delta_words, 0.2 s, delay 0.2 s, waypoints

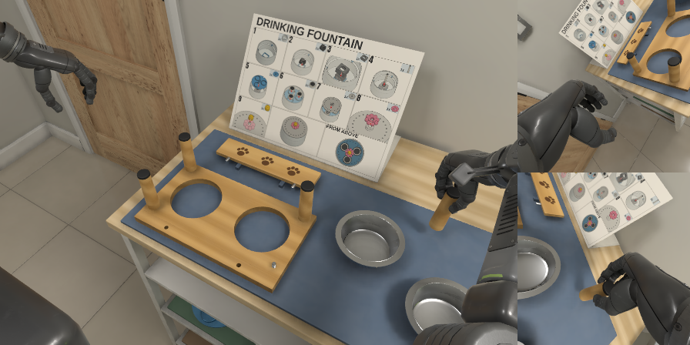R 341 559 470, 1 100 0, -17 0 99, 19, tips 15 28 124, 21 62 125, 4 61 126, -13 55 122, -28 57 110. L -398 467 672, 0 100 -1, -87 0 -49, 46, tips 15 -16 124, 21 -77 125, 4 -78 125, -12 -78 122, -27 -80 109. Base. Camera 681, -2 71 70, 100 2 0

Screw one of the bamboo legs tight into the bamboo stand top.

R left 29 up 15 near 7 tipleft 1 close 14t500510498i500495499m500495498r500501500l500501500 L right 22 down 8 near 18 open 1t500501500i500500500m500500500r500500500l500500500 B500501500
